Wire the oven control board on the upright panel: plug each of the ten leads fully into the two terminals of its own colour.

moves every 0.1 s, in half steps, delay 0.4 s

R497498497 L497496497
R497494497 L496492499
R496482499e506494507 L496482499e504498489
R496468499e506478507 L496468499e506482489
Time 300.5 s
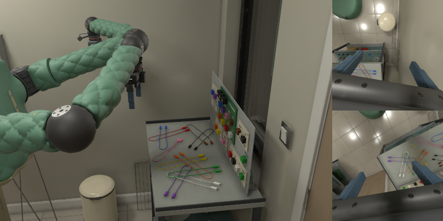C525 R468629546500600500515500599110e436590425 L398640721500600500515500599110e463583616

R496454499e506466507 L496454499e506468489
R494446498e504462506 L494446498e504464489
R494444498e503462508 L496444499e502466488
R497454497e505468508 L496454499e504472489
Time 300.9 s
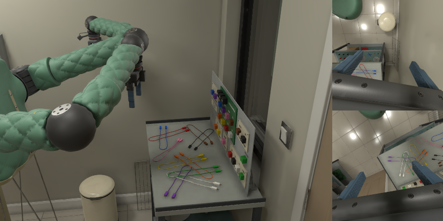C525 R469626546500600500515500599110e436589425 L399637721500600500515500599110e463582616

R499458497e506470507 L499456497e504472489
R498458499e506468507 L499456497e504470489
R498456499e506468507 L499456497e504470489
R496458499e506470507 L494460498e506472489
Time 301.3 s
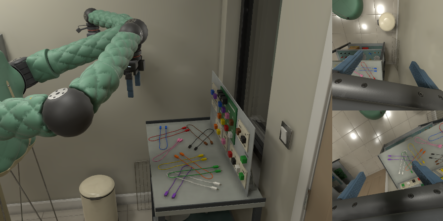C525 R468615546500600500515500599110e436579425 L398626721500600500515500599110e463572616

R494456498e506466507 L494454498e506470489
R494454498e506466507 L496454499e506470489
R497454497e506464507 L496454499e506468489
R497464497e506470507 L496462499e506472489
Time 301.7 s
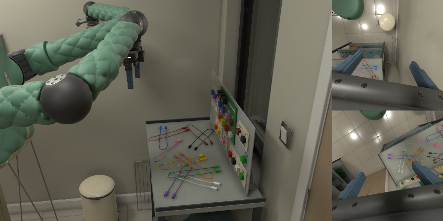C525 R469608546500600500515500599110e436570425 L399619721500600500515500599110e463564616

R496474499e506478507 L496472499e506482489
R496488499 L497488497
hold
hold
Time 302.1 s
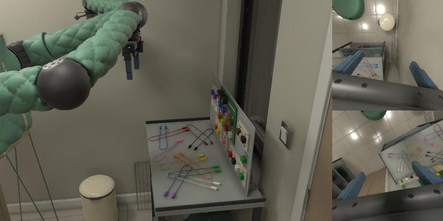C525 R468599546500600500515500599110e436561425 L398610721500600500515500599110e463555616

R497496497
hold
R495498496506500502460 L494494498501502503460
R497502497527502514460 L499492497504508512460
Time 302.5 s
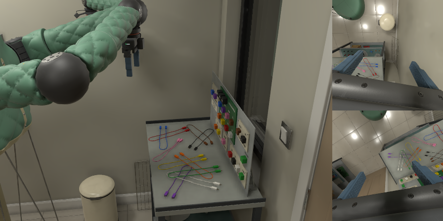C525 R469596546500600500515500599110e436557425 L399607721500600500515500599110e463551616

R500508494550506527460 L506490496508516524460
R505510487560510533460 L512488492509520533460
R506506485566512536460 L510488491509522538460
R502502488571514540460 L506492496512522541500
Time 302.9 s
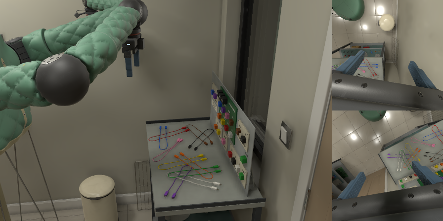C525 R468596546498600504515497599110e436558424 L398607722498600500517500599093e463551616

R501496492570516541479e466648449 L503492503514522542500
R500490494569520543500 L502494507513524544500
R501486492570522546500 L501494509515524546500
R502488488567522549500 L503492508516522547500
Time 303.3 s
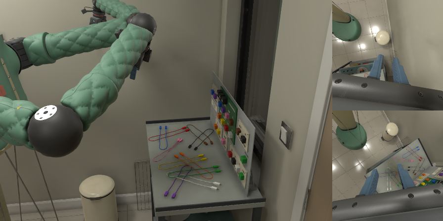C525 R469598545479588542526464590045e433583410 L401605720477597508530500595024e467565606

R505490487566522553500 L506490507518522549500
R507490488562520556500e447652510 L506488507519524550500
R506492489560518561500 L507488509521524551500e476642444
R504490491558514567500 L508486512523524552500e467646451
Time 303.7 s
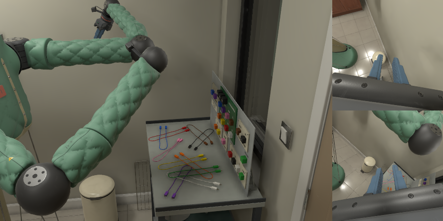C525 R471597543466547581553438558024e423613399 L402604722450583523545502589024e470586596

R500492494555508568500 L510484512525526552500e457648456
R500494496555502570500 L514484514525526552500
R499494497555498574500 L518480513525526552500
R499494497553492576500 L522478509525528552500
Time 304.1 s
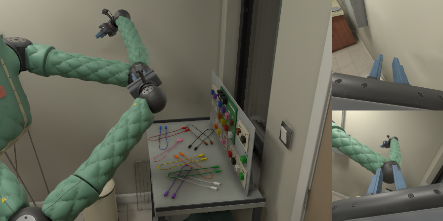C525 R473595540474484595587453516024e411645398 L405602724427550547560511580024e467614585

R498496495553484576500 L526478504527528553500
R497494490552478571500 L533474498527528553500
R496494488551474569500 L539474493527530553500
R496492483550472566500e435582608 L542474484526530550500
